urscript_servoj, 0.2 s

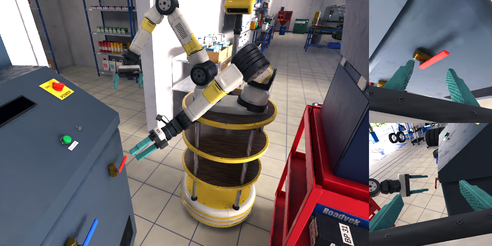R joints 109 20 21 119 59 79 35, 306 -512 1065, 89 32 -34, 33 -94 -2, 110. L joints -17 66 32 108 5 -48 70, 588 -360 869, 61 -68 -41, -54 3 -84, 63. Camera 1187 -22 1405, -85 -19 -50, -22 97 1
servoj([1.8993, 0.3417, 0.3647, 2.0821, 1.0281, 1.3739, 0.6115]) # right
rq_move(0) # right
servoj([-0.2951, 1.1594, 0.5519, 1.8901, 0.0868, -0.8390, 1.2274]) # left
rq_move(108) # left

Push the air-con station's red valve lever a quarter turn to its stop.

servoj([-0.3220, 1.2051, 0.5474, 1.8153, 0.0865, -0.8105, 1.2176]) # left
